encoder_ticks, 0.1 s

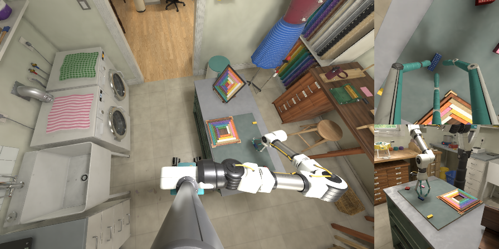R joints 57 103 -99 112 80 -49 -95, 251 -629 50, 0 0 -100, -30 95 0, 38, tips 0 -25 199, 22 13 199, -22 12 200. Torso joints 485. Base. Camera 29 -14 1165, 36 0 -93, -1 -100 -1
2698,3220,921,3324,2953,1486,967,38,0,-25,199,22,13,199,-22,12,200,485,0,0,2048

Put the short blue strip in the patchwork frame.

2691,3206,912,3305,2952,1503,965,38,0,-25,199,22,13,199,-22,13,199,485,0,0,2048
